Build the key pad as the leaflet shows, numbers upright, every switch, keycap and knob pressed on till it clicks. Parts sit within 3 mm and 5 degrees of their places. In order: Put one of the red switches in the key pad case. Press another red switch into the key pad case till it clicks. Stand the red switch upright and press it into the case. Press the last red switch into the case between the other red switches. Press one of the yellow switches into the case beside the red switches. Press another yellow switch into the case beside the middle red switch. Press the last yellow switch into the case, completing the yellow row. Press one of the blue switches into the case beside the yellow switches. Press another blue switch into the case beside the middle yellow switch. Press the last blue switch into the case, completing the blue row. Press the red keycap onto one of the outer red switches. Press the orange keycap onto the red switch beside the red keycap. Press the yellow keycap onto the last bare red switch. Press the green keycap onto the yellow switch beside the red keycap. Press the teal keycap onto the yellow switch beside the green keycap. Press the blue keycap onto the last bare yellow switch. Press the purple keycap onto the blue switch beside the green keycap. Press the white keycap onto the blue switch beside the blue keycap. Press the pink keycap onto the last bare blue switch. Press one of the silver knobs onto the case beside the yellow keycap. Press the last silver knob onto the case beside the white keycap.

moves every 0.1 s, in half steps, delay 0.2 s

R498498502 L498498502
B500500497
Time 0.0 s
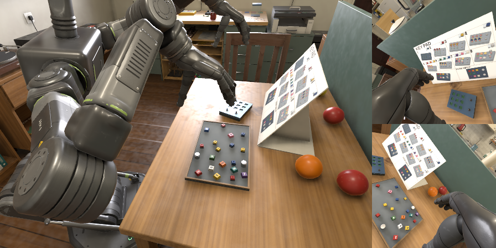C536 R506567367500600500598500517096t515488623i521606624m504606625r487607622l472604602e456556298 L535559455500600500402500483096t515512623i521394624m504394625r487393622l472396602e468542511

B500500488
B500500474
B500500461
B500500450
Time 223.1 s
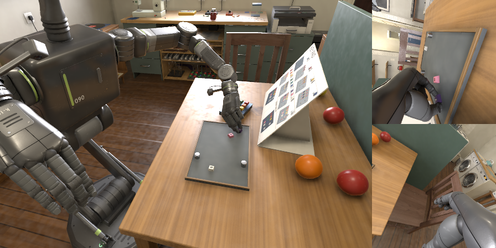C536 R445567308500600500587500451096t515488623i521606624m504606625r487607622l472604602e363556286 L543633422549579464550508586006t514468624i516439626m506456571r490460563l478460557e492568518

Lm500500502r500500502l500500501
Lt501506500i499497499
Lt501505501i500499500m500500502r500500502
Ll501500501
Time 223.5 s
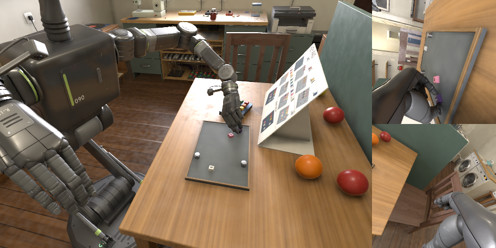C536 R445567308500600500587500451096t515488623i521606624m504606625r487607622l472604602e363556286 L543633422549579464551508586013t514473624i515434626m506456572r490460564l478460558e492568518

Lt502503501
L500498500
L500488500l500501501
L500480500502502504500
L504476498515506519500t501500500
L508480495531508536500t500497500
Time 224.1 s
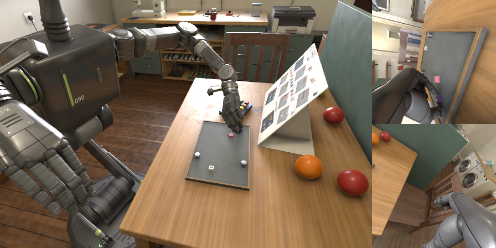C536 R446567308500600500587500451096t515488623i521606624m504606625r487607622l472604602e363556286 L543632422549579464551508586016t516476625i515433626m506456574r490460566l479461559e492568518

L512484493541510547500t499497500
L512488493544512551500e563478405
L512488493544512551500
L512486493541510547500
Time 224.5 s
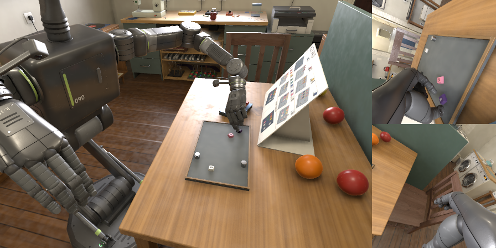C536 R445566308500600500587500451096t515488623i521606624m504606625r487607622l472604602e363556286 L544630422527594478554504584014t516474625i515433626m506456574r490460566l479461560e501565506

L506490496528506532500
L500492498
hold
hold
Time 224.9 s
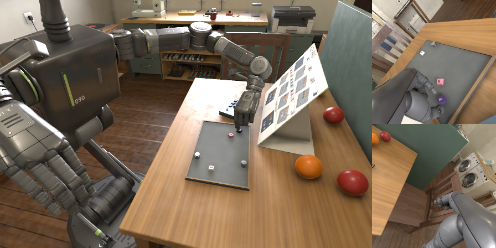C536 R446567307500600500587500451096t515488623i521606624m504606625r487607622l472604602e363556286 L545628422500600500558500581014t515473625i515433626m506456574r490460566l478461560e508563491

hold
L498508498500504500500
L498516496
L498522496500504500500
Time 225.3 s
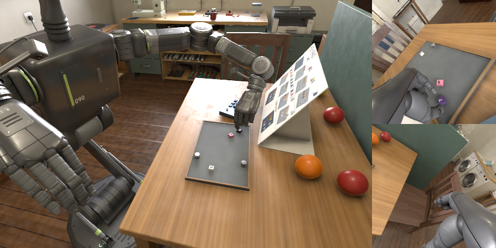C536 R445566308500600500587500451096t515488623i521606624m504606625r487607622l472604602e363556286 L545628422500600500558500581014t515473625i515433626m506456574r490460566l478461560e508563491

L498520500t500496500i500504500
L498514500t500494500i500506500
Li501507500
Lt500494500i501507500
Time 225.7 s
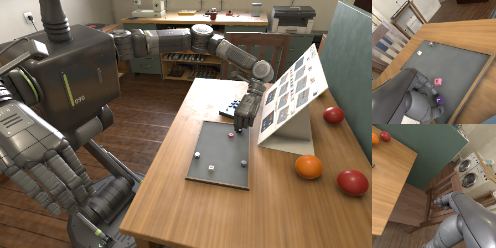C536 R446567308500600500587500451096t515488623i521606624m504606625r487607622l472604602e363556286 L545632421500600500560500580011t515471625i515435626m506456574r490460566l478461560e509565490

Lt500494500i501507500
Lt500498499i500503499
Lt500497498i500504498m500500499r500500499l500500499
L500496502m500500498r500500498l500499498
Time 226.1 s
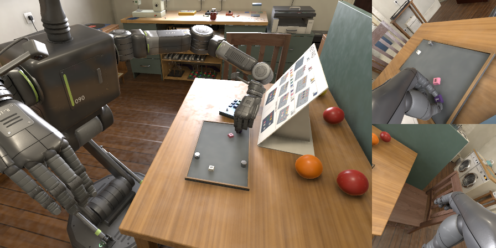C536 R445567308500600500587500451096t515488623i521606624m504606625r487607622l472604602e363556286 L545633421500600500560500580004t515467625i516441627m506456574r490460566l478461560e509565489

L500490502
L498474504m500500498r500499498
L499460510e497480512
L503454544e488476533
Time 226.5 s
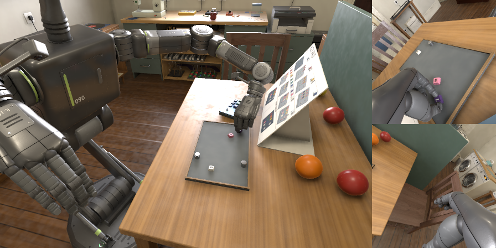C536 R446567308500600500587500451096t515488623i521606624m504606625r487607622l472604602e363556286 L545632421500600500560500580004t515467624i516441626m507456572r490460564l478460558e509565490

L506456582e478476554
L511468622500498500500
L512480640
L515492651
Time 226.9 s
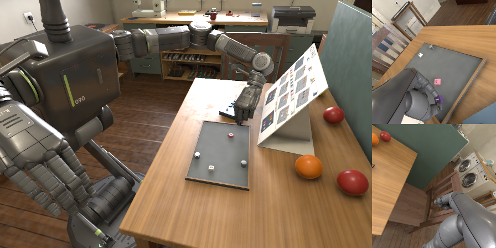C536 R446567307500600500587500451096t515488623i521606624m504606625r487607622l472604602e363556286 L546624431500600500560500580004t515467624i516441626m507456571r490459563l478460558e505561499

L515496649
L512498640500498500500e469500548
L508502618e476496534
L506512584
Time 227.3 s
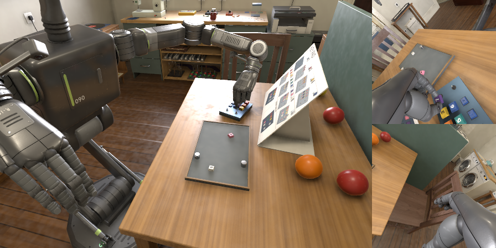C536 R446566308500600500587500451096t515488623i521606624m504606625r487607622l472604602e363556286 L549622459500600500559500580004t515467624i516441626m507456571r490459563l478460558e498562511

L503520546
L501518518
hold
hold
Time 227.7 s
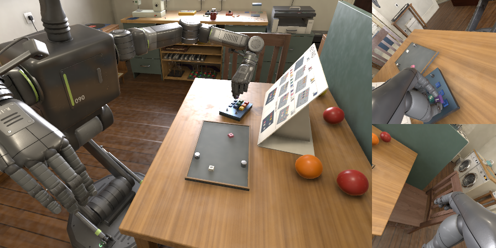C536 R446566308500600500587500451096t515488623i521606624m504606625r487607622l472604602e363556286 L550625474500600499559501581004t515467624i516441626m507456571r490459563l478460558e496562513

hold
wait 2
L496502498500498500500
L496506498500496500500
L496508500500496500500
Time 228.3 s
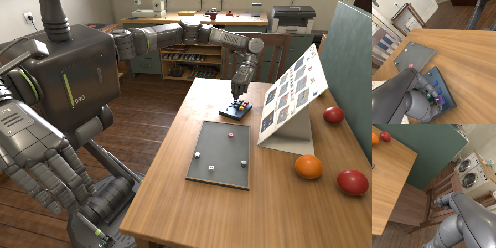C536 R446566308500600500587500451096t515488623i521606624m504606625r487607622l472604602e363556286 L550626474500600500559500581004t515467624i516441626m507456571r490459563l478460558e496562513

L498508500
hold
hold
L498498500
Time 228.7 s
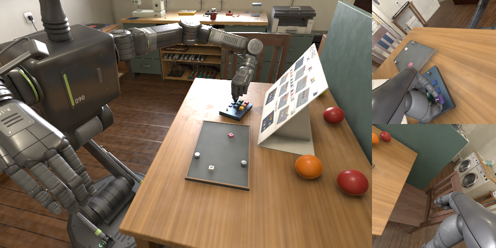C536 R446566308500600500587500451096t515488623i521606624m504606625r487607622l472604602e363556286 L550628474500600500557500582004t515468624i516441626m507456571r490459563l478460558e496563513

hold
hold
L498500500t501495499i501504499m500500499r500500499l501500499
L498504500t501494499m500500498r500500498l501500498
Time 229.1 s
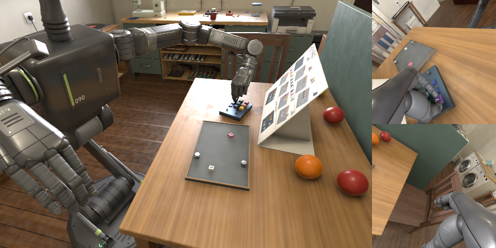C536 R446566308500600500587500451096t515488623i521606624m504606625r487607622l472604602e363556286 L550628474500600500557500582004t515468624i516441625m507456571r490459563l478460558e496563513

L498508500
L498514500m500500498
L498516500l500500499
L498518500
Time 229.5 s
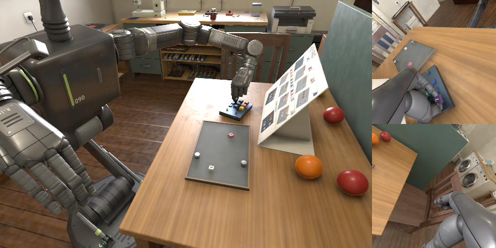C536 R445566308500600500587500451096t515488623i521606624m504606625r487607622l472604602e363556286 L550629474500600500557500582004t515468625i516441626m507456570r490459561l479460556e496563513

hold
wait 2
L498512500
L498502500
L498492500
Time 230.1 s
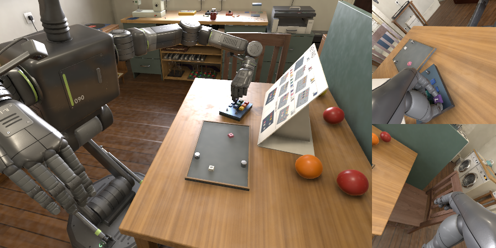C536 R445567308500600500587500451096t515488623i521606624m504606625r487607622l472604602e363556286 L550629474500600499557500582005t515469625i516442625m507456569r490459561l479460555e496563513

L498488500
L498486500
L498486500
Lr500500499
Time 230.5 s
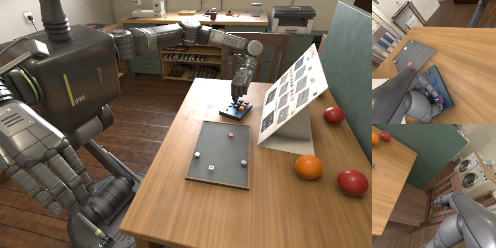C536 R446567308500600500587500451096t515488623i521606624m504606625r487607622l472604602e363556286 L550628474500600500557500582004t515468625i516441626m507456569r490459561l479460555e496563514

Li500504499
hold
Li500502499
L498496500t499499500i500501500
L498490500t499504500i499496500m500500502r500500502l500500502
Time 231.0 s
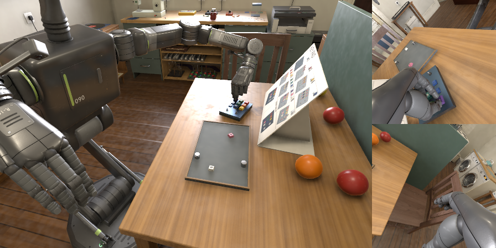C536 R446566308500600500587500451096t515488623i521606624m504606625r487607622l472604602e363556286 L550627474500600500557500582000t516463624i516445625m507456569r490459561l479460555e496563514

L495480490500498500500t499508501i499490501m500501504r500502503l500501504
L488470473500496500500t500510501i499489501m500500505r500502503
L478468443500494500500m500501503r500501503
L466474412500494500500m499500502e496488504
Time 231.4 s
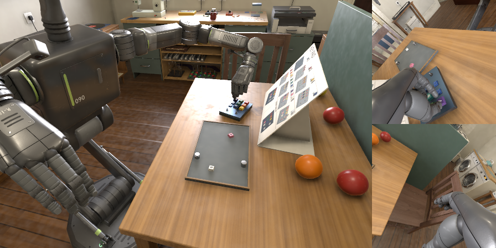C536 R446566308500600500587500451096t515488623i521606624m504606625r487607622l472604602e363556286 L549624472500600500556500583008t515469624i516438625m507457572r490461563l478461558e495562514

L458484387500492500500t500501500e504490496
L451490373500490500500r500499501e507490489
L451494369500490500500e513492481
L451494369498490500500
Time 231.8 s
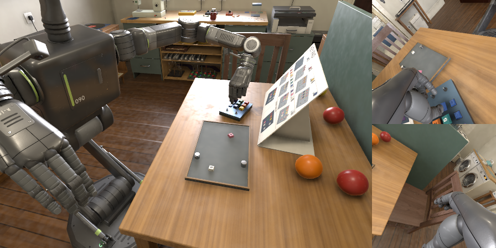C536 R446567308500600500587500451096t515488623i521606624m504606625r487607622l472604602e363556286 L542621453500600500552500585013t515473625i515434626m506457574r490461565l478461559e496560514

L451498371498490500500
L451498369498488500500
L451500367500488500500e532492446
L451498369500490500500e534488437
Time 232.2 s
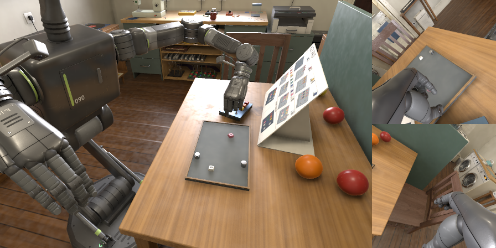C536 R446567308500600500587500451096t515488623i521606624m504606625r487607622l472604602e363556286 L533621428500600500546500589013t515473625i515434626m506457574r491460566l479461559e501560507

L451498371498490498500e535486427
L451500371498490498500e533488422
L451504371498490500500e532490410
L451506369498490500500e529490400
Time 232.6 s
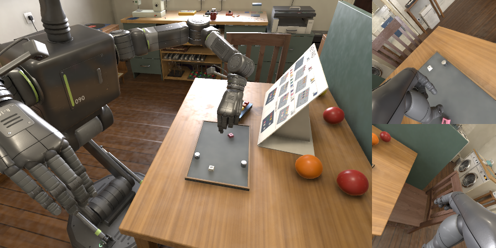C536 R446567307500600500587500451096t515488623i521606624m504606625r487607622l472604602e363556286 L524621403500600500540500592013t515473625i515434626m506457574r491460566l479461559e507557493

L453512379500490500500
L460516395500490498500
L470522422498492498500
L483530455
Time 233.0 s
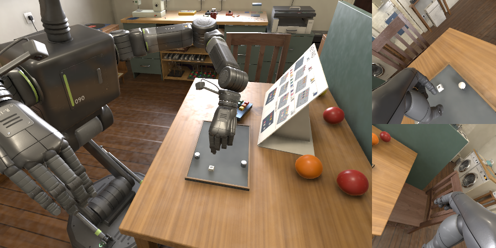C536 R445567307500600500587500451096t515488623i521606624m504606625r487607622l472604602e363556286 L515623379500600501534499594013t515473625i515434626m506457574r491460566l479461559e512556474

L493528482
hold
hold
hold
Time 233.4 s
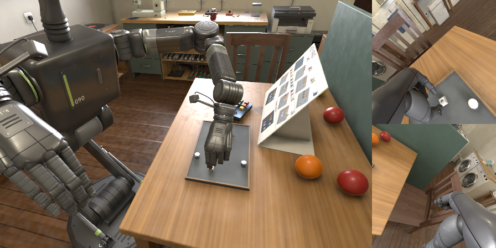C536 R445567307500600500587500451096t515488623i521606624m504606625r487607622l472604602e363556286 L513628373500600500532500595013t515473625i515434626m506457574r491460566l479461559e513558469

hold
hold
L500498504
hold
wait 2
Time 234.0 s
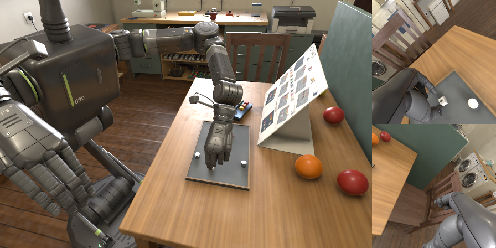C536 R445567307500600500587500451096t515488623i521606624m504606625r487607622l472604602e363556286 L513628373500600500532500595013t515473625i515434626m506457574r491460566l479461559e513558469

L498506502500498500500
L498514502e500500496
L498522502
L498520502t500496500i500503500
L498516502t500494500i500505500
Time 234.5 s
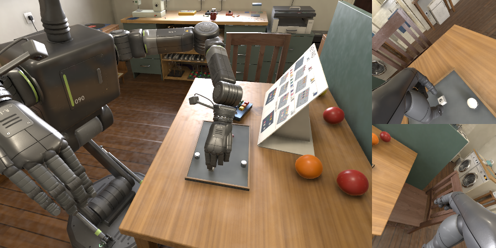C536 R445567307500600500587500451096t515488623i521606624m504606625r487607622l472604602e363556286 L513630373500600500531500595013t515473625i515434626m506457574r491460566l479461559e513558468

Li500506500
Lt500495500i500506500
Lt500495500i501506500
Lt500499499i500502499
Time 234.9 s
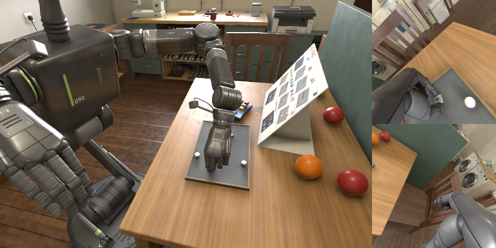C536 R445567307500600500587500451096t515488623i521606624m504606625r487607622l472604602e363556286 L513633373500600500531500595005t515468625i516439626m506457574r491460566l479461559e513560468

Lt500498499i500504499m500500499r500500499
L500496504m500500498r500500498l500500499
L500490504t500497499i500502499m501500497l500499498
L500476506
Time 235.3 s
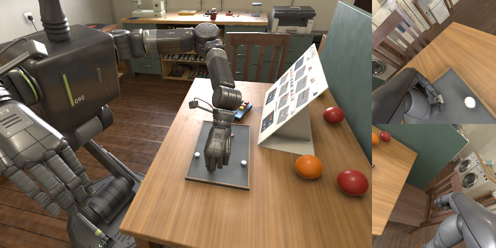C536 R445567307500600500587500451096t515488623i521606624m504606625r487607622l472604602e363556286 L513633373500600500531500595004t515467625i516441626m506456574r491460565l479461559e513560468

L503462512
L513456543500504500500
L524460579500508500500m500500499r499499499e491488571
L536472614500512500500e485498593
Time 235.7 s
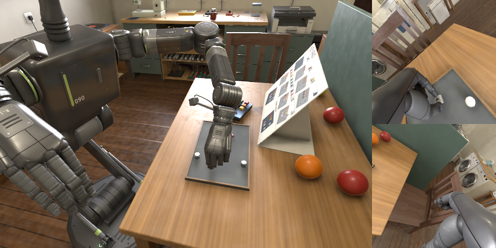C536 R445567307500600500587500451096t515488623i521606624m504606625r487607622l472604602e363556286 L513628374500600500531500595004t515467624i516441625m507456572r491460564l478460557e512557472

L541480631500514500500e477504602
L546486641500514500500e469512604
L544490643500514502500e463512601
L544496645500514502500e460510591
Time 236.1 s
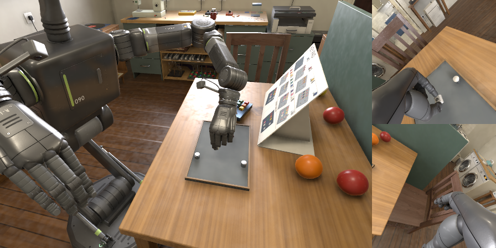C536 R445567308500600500587500451096t515488623i521606624m504606625r487607622l472604602e363556286 L520623396501600500539500592004t515467624i516441625m507456571r490459563l478460557e508558491

L544498643502514502500e461508577
L546498643502514500500e461506569
L546498641502514500500e464506557
L546500643502514500500e467508548
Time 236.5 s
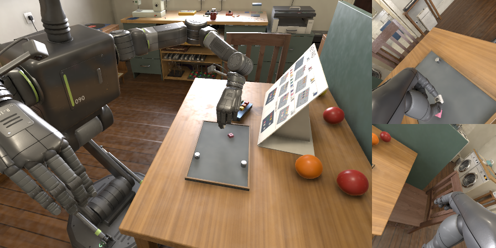C536 R445567308500600500587500451096t515488623i521606624m504606625r487607622l472604602e363556286 L529622423500600499547500588004t515467624i516441625m507456571r490459563l478460557e500559507

L544500641502514500500e474504536
L539502632502514500500
L534502612500512500500
L524512579
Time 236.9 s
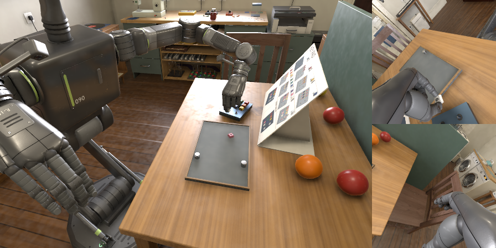C536 R446567308500600500587500451096t515488623i521606624m504606625r487607622l472604602e363556286 L537622450500600500554500584004t515467624i516441625m507456571r490459563l478460557e494560516

L515520543502504500500
L505516516
L500506504502502500500
L498500500
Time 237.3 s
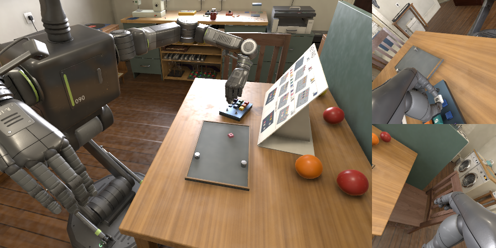C536 R446566308500600500587500451096t515488623i521606624m504606625r487607622l472604602e363556286 L542625463500600499558501581004t515467624i516441625m507456571r490459563l478460557e494562517

hold
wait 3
L498496498
L498496496
hold
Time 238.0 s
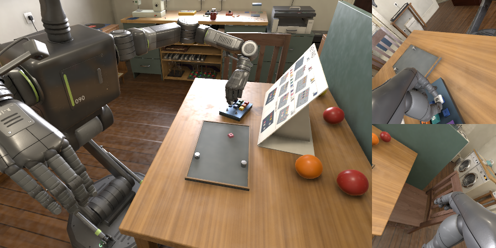C536 R446567308500600500587500451096t515488623i521606624m504606625r487607622l472604602e363556286 L542626463500600500559500581004t515467624i516441625m507456571r490459563l478460557e494562516

hold
L498498500
hold
L498500500500498500500
L496504502500496500500
L496508502
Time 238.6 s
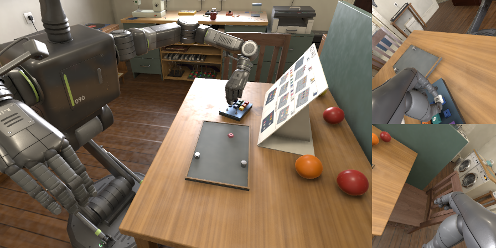C536 R446567308500600500587500451096t515488623i521606624m504606625r487607622l472604602e363556286 L542626463500600500559500581004t515467624i516441625m507456571r490459563l478460557e494562516

L498508500
L500506500
hold
L498500500
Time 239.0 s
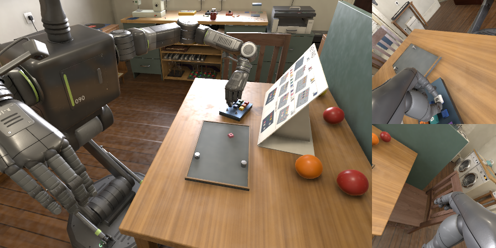C536 R446566308500600500587500451096t515488623i521606624m504606625r487607622l472604602e363556286 L542627463500600500557500582004t515467624i516441625m507456571r490459563l478460557e494562516

hold
hold
L498500500t501496499i500503499
L498502500t501495499i500504499m500500499r500500499l501500499
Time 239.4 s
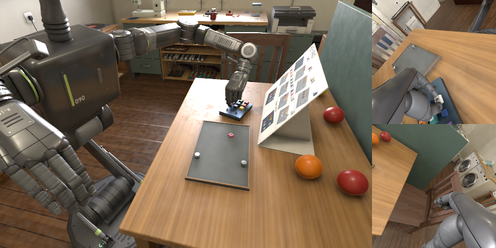C536 R446566308500600500587500451096t515488623i521606624m504606625r487607622l472604602e363556286 L542628463500600500557500582004t515467624i516441625m507456571r490459563l478460557e494562516

L498508500m500500498r500500498
L498514500l501500498
L498516500
L498516500l500500499
L498514500
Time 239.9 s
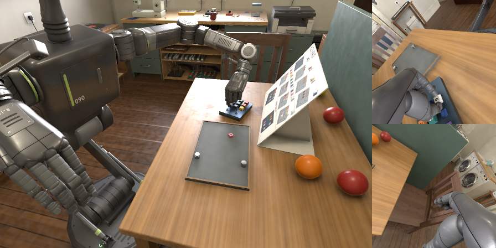C536 R445566308500600500587500451096t515488623i521606624m504606625r487607622l472604602e363556286 L542629463500600500557500582004t515467624i516441625m507456569r490459561l479460556e494563516

L498514500
hold
L498512500
L498502500
L498492502
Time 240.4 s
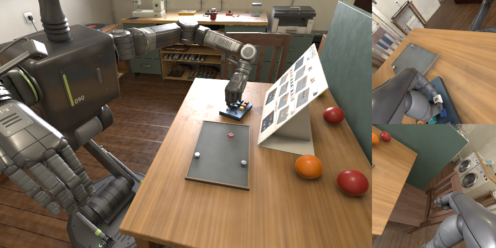C536 R445567308500600500587500451096t515488623i521606624m504606625r487607622l472604602e363556286 L542629463500600500557500582005t515468624i516441625m507456569r490459561l478460555e494563516

L498486500
L498484500
hold
hold
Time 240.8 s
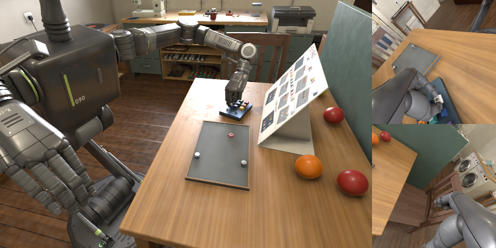C536 R446567308500600500587500451096t515488623i521606624m504606625r487607622l472604602e363556286 L542628463500600500557500582004t515467624i516441625m507456569r490459561l478460555e494563517

L498496500
Li500502499
hold
L500494500t499500500i500501500
L498490500t499504500i499495501m499500502r500500502l500500502
L497478490500502500500t499508501i499490501r500499503
